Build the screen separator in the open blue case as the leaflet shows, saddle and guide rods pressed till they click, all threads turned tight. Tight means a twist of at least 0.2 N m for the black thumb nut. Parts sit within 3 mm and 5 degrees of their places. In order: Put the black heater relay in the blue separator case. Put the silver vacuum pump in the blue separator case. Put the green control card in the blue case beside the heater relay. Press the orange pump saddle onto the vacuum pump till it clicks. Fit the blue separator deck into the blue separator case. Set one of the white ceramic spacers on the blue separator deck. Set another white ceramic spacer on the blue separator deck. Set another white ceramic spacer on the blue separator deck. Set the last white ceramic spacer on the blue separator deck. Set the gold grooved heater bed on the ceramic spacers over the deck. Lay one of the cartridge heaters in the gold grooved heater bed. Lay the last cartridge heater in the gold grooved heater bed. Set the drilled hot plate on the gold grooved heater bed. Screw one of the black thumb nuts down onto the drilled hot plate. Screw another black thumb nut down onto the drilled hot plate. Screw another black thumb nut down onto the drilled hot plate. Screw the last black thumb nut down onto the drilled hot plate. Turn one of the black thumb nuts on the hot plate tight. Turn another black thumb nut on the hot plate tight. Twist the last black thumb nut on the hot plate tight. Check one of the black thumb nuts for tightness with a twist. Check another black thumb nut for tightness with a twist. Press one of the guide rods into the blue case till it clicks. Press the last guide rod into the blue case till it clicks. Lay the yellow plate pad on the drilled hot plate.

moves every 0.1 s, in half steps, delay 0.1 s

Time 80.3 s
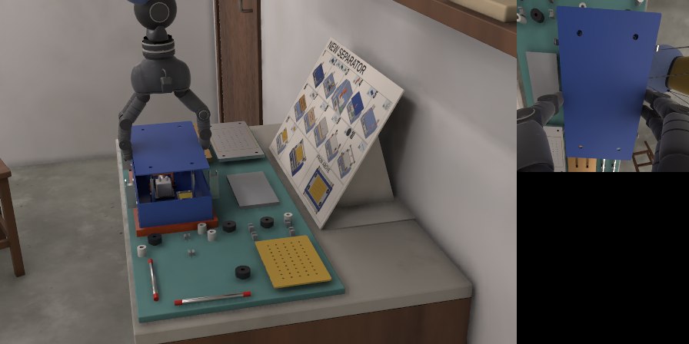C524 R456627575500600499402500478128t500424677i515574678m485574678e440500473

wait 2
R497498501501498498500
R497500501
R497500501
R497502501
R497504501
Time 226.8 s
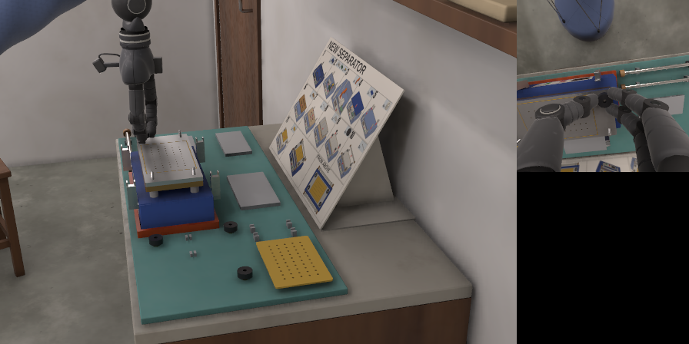C524 R442628596500600500506500600012t500482676i515517677m485516679e455520490

R495500502498596499500t500501500i500499500m500499500e511520499
R495500502498592499500t500499500i500501500m500501500e499498502
R495502502498568499500t500498500i500503500m500502500e489478502
R497500501500534500500t500497500i500504500m500503500
Rt500497500i500504500m500503500
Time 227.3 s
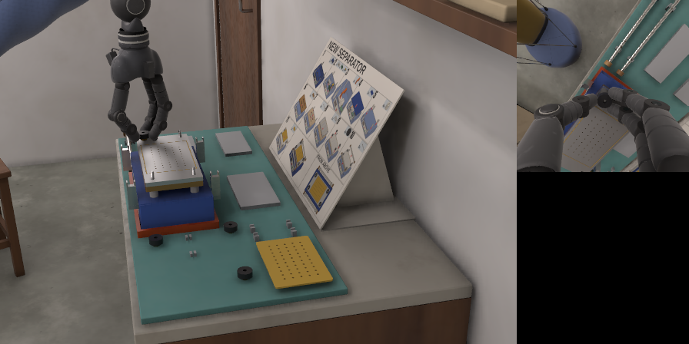C524 R441628596500600499572500570016t500480676i515519677m485518679e455520490

Rt500497500
R497498501t500499500i500501500m500503500
R497498503500474500500i500499500e496492501
R499496504500436500500
R499496502500410500500
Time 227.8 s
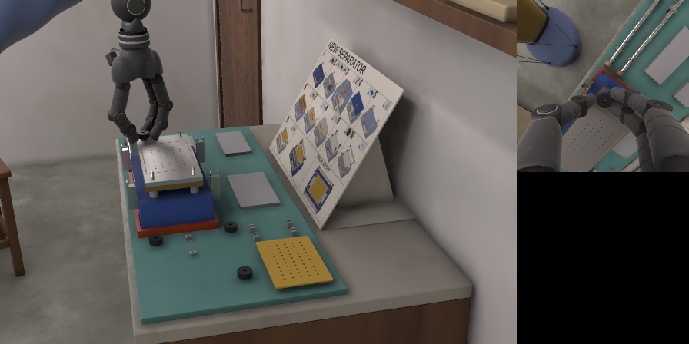C524 R441628596500600500563500577022t500477676i515521677m485521679e454519490

R500496500500404500500i500500501m500503500e487480500
R500496500500402500500t500499500i500501500m500502499
R499496502500402500500i500502500e487478502
R499498504500402500500i500501500
R499498504500402500500e487478502
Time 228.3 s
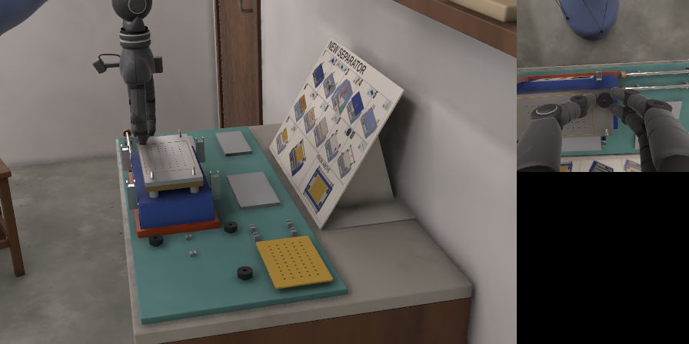C524 R442627596500600499481501598024t500476676i515522677m485523678e451513491

R499500502502402501500
R499498502502400501500e485478501
R499498502500398500500
R499498504501398498500
R499498504500398500500e484478505
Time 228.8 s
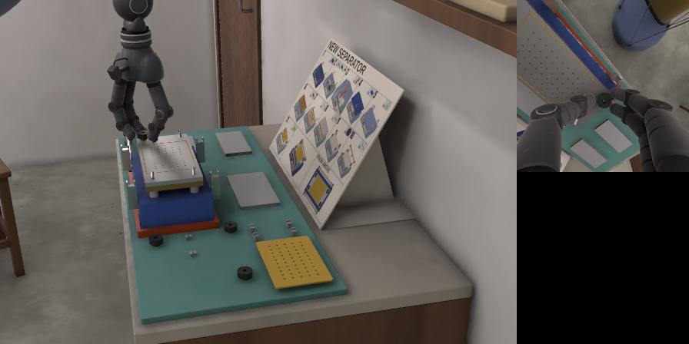C524 R442628596500600499411500545024t500476676i515522678m485523678e447507492

R499496504500398500500
R497496503500398500500e479474505
R497498503502398501500
R497498503502398501500e481476506
R497498503500398500500
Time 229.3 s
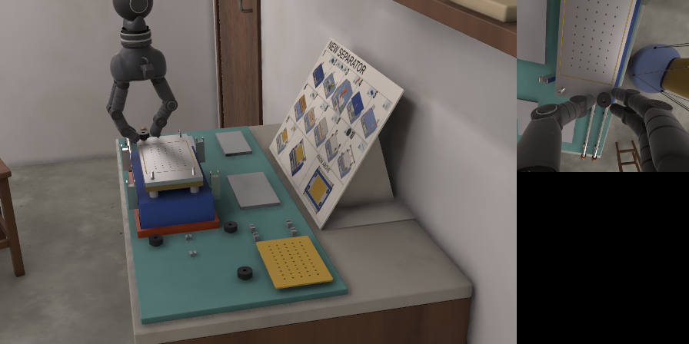C524 R442628596500600499411500455024t500476676i515522678m485523678e441500494

R497498503500398500500
R495498502500398500500e478478507
R496496501502400501500
R495498502502400501500e476474509
R497498503500398500500
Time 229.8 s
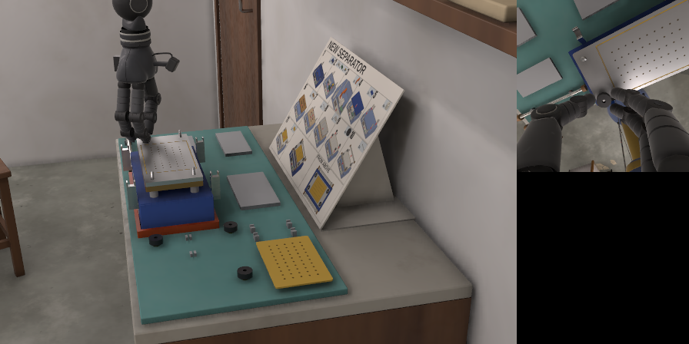C524 R442628597500600499482499402024t500476676i515522678m485523678e435494496

R497498501501398498500
R496498501502398501500e474478508
R496498499502398501500
R497496501500398500500
R496496501500398500500
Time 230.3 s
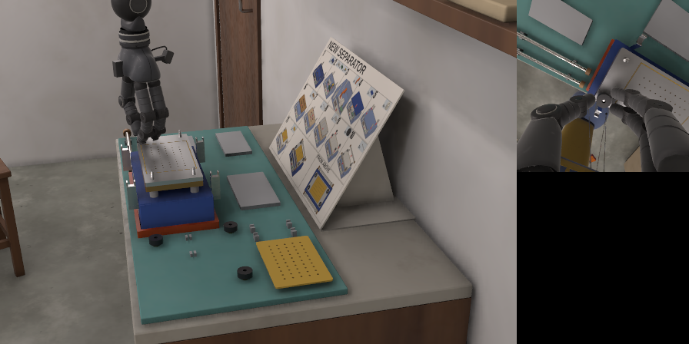C524 R441628596500600500568500427024t500476676i515522678m485523678e427486499

R497498501500400500500e471478516
R497498501500400500500t500504500i500496500m500496500
R496498499500398500500
R494498500502406501500t500504500i500496500m500496500e475480512
R496498499502444501500t500504500i500496500m500496500
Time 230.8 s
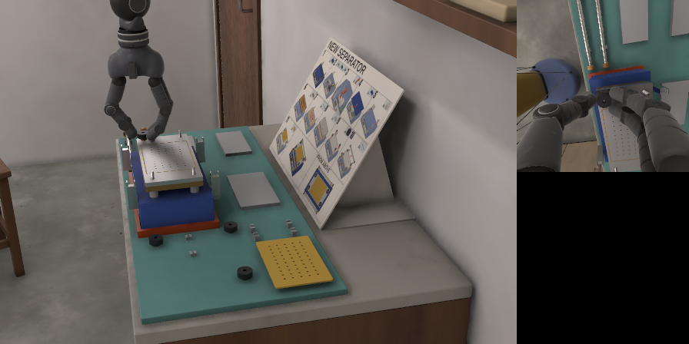C524 R441628596500600499600500510018t500479676i515519678m485520678e420480504

R497496501500480500500t500504500i500496500m500496500
Rt500501500i500501500m500499500
Rt500503499i500498499m500498499
R497500501500510500500t500506497i500496498m500496498
R497500503500548500500
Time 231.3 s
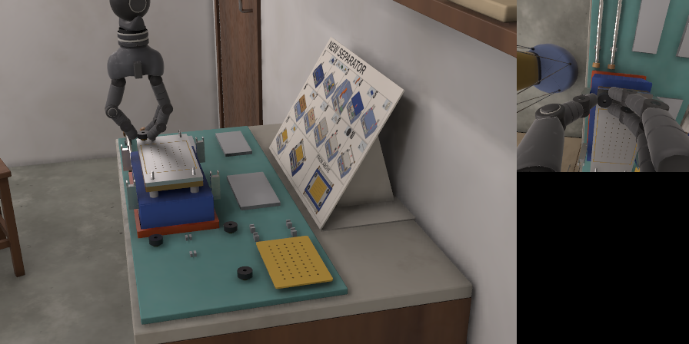C524 R441627596500600499597500526016t500480677i515518678m485519678e417478505

R499498504500584500500t500506498i500495499m500495499
R499498504498602499500t500506498i500495499m500495499e534526486
R499498504498604499500t500507498m500494499
R498498506498604499500t500509497i500495498m500495498e531526490
R499498504501604498500t500508497
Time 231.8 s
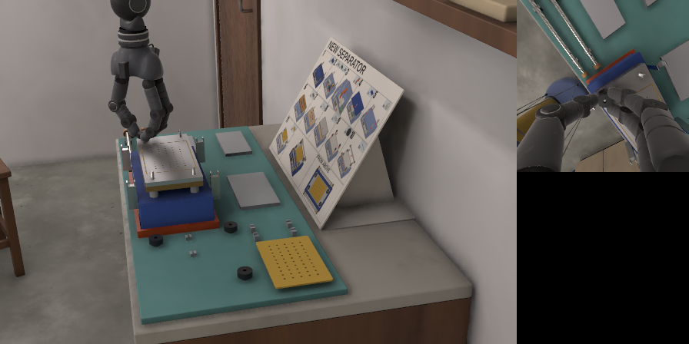C524 R441628597500600499586500450013t500482676i515517678m485518678e424483502

R499498504501604498500i500494498
R501498503498604499500m500494498e533528490
R501498503497604501500
R499498502498606499500e529528491
R500500500500606500500
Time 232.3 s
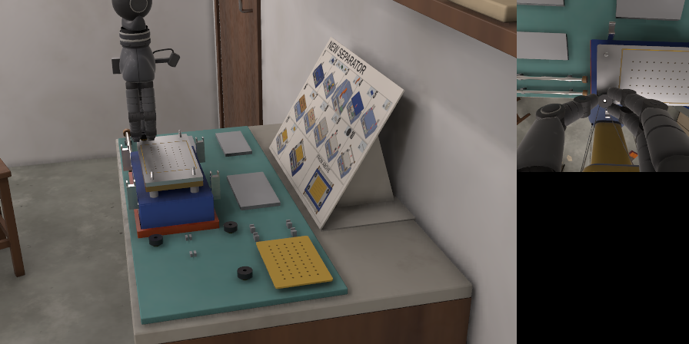C524 R441628597500600499509499400013t500482676i515517678m485518678e432490498

R500498500501604498500e527528490
R500498500498602499500
R500498500498600499500e525526494
R500500500500600500500
R498498499500600500500e523528489
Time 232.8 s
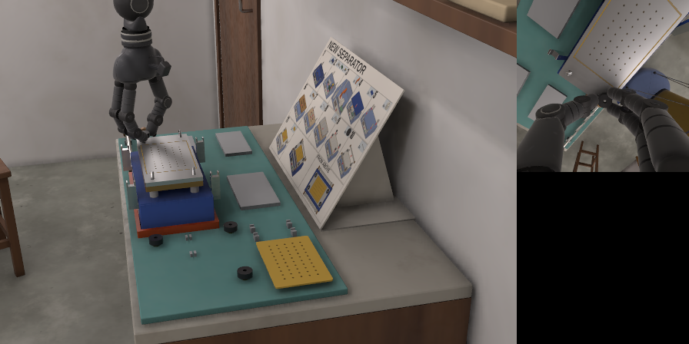C524 R442628597500600499426500433013t500482676i515517678m485518678e439497495

R498498499498600499500
R498498499498600499500
R498498499498600499500e522528491
R496498499500600500500
R496498499500600500500e520524492
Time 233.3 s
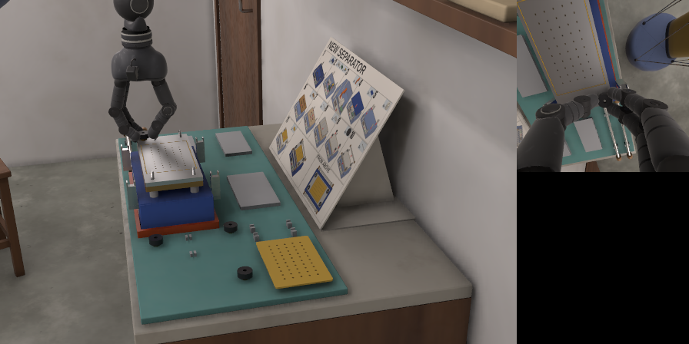C524 R442628596500600499402500518013t500482676i515517678m485518678e444504492

R496500499498600499500
R496500501498600499500
R496498501498600499500e517526493
R496498501500600500500
R496498501500600500500e515524494
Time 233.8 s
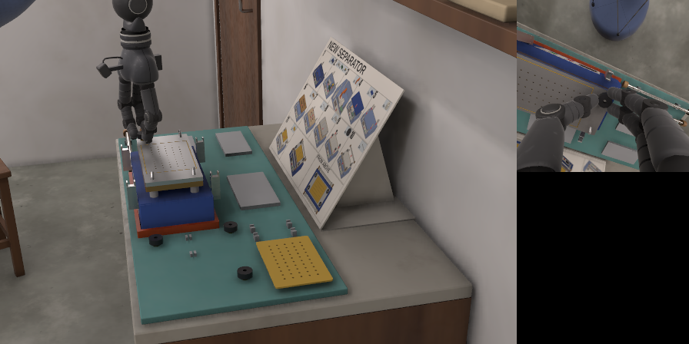C524 R442628595500600500454500589013t500482676i515517678m485518678e449511491

R496500501498600499500
R495500502498600499500t500507497i500495498m500495498
R495498502498600499500t500503499i500498499m500498499e515524499
R495500502500602500500t500499500i500501500m500501500
R495498502500582500500t500498500i500502500m500502500
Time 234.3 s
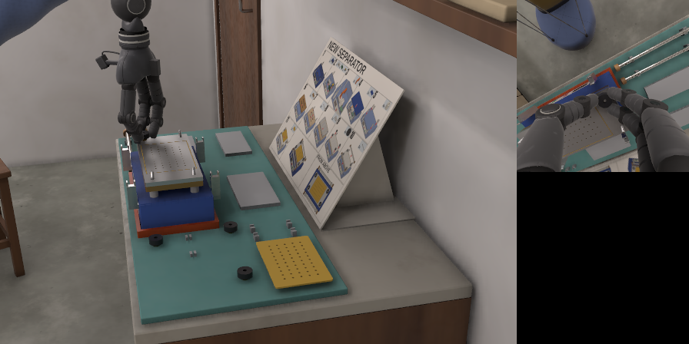C524 R441628596500600499542501591014t500481676i515517678m485518678e453517490

R497500501500544500500t500497500i500503500m500503500e504510499
Rt500497500i500504500m500503500
R497498501
hold
R499498502500482500500t500499500
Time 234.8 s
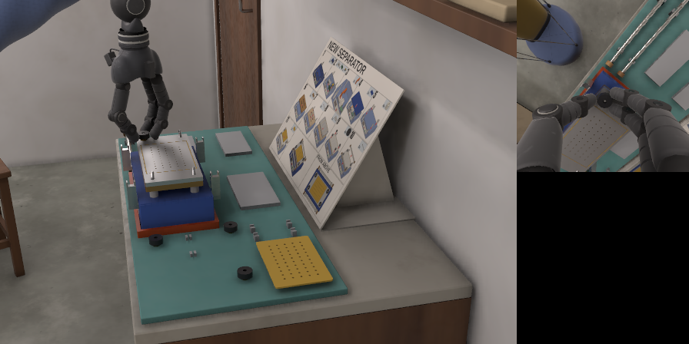C524 R441628596500600500566500575021t500478676i515521678m485522678e454519490

R499496502500444500500t500499500i500501500
R499494504500412500500t500499500m500501500e490482503
R499496504501400498500t500499500
R499496502501400498500e487478502
R500498500500400500500t500499500
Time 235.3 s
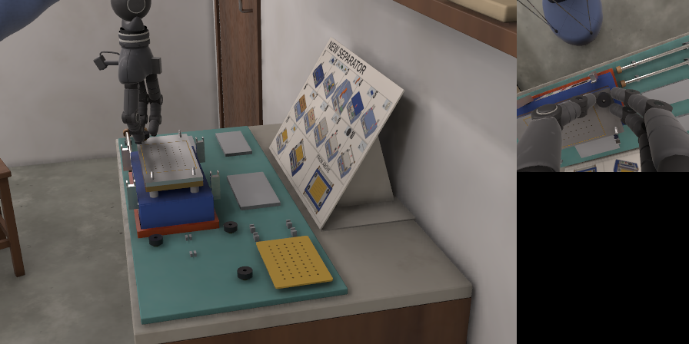C524 R441627596500600500509500600024t500476676i515522678m485523678e452515490

R499498502500400500500e487478502
R499498504500400500500
R499498502500400500500e484478503
R499498502500400500500
R499498502500400500500e484478503
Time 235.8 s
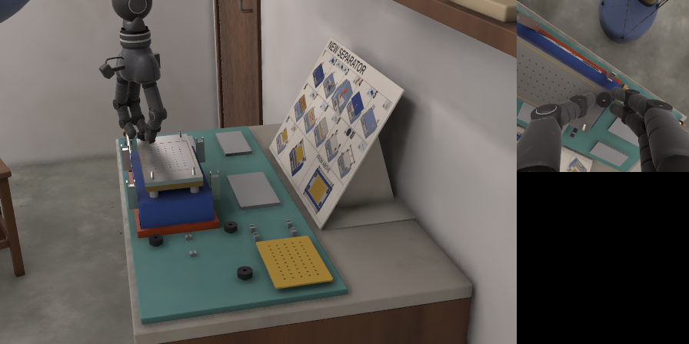C524 R442628596500600499427500568025t500476676i515522678m485523678e448509491

R499498504500400500500
R499496504500400500500e484478505
R497498503502400501500
R497498503502400501500e482476504
R497498503500400500500
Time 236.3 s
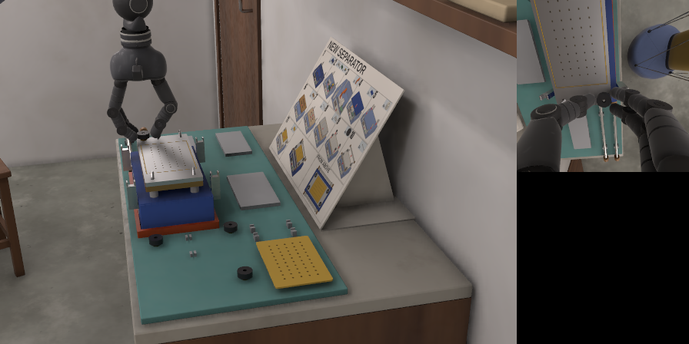C524 R442628596500600500401500484025t500476676i515522678m485523678e443503493

R497496503500400500500
R497498503500400500500e481478506
R497498503502400501500
R495498502502400501500e478476509
R496496501500400500500
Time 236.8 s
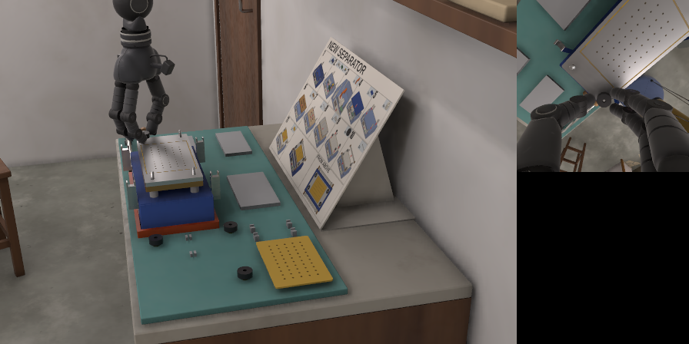C524 R442628597500600499453499412025t500476676i515522678m485523678e438496495

R496498501501400498500
R497498503502400501500e476478509
R497498501500400500500
R497496501500400500500
R496498501500398500500e477478511
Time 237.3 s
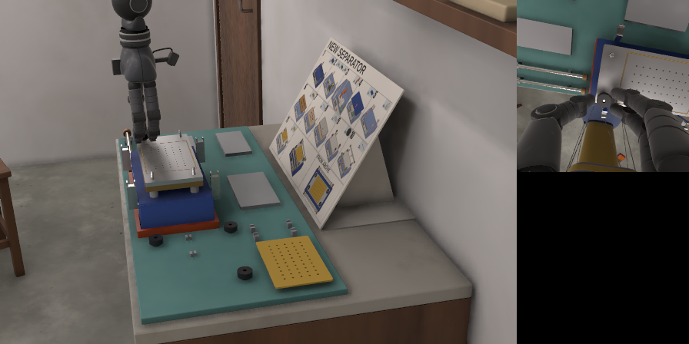C524 R441628597500600499541499409025t500476676i515522678m485523678e430489498

R496498501502396501500
R496498501502396501500e470474513
R498498499500396500500t500502500i500498500m500498500
R497496501500396500500t500505500i500496500m500495500
R496496501500396500500
